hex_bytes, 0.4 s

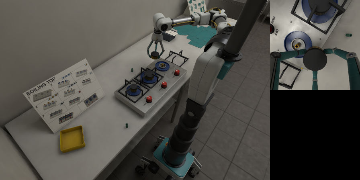R 168 798 1114, -1 100 1, -76 -1 65, 58, tips 0 -35 199, 30 18 199, -31 18 199. Base. Camera 946, 1 73 68, 100 -1 0

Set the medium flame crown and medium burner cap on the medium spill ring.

76F5A6913800800800C10800800800800800800800800800800800800
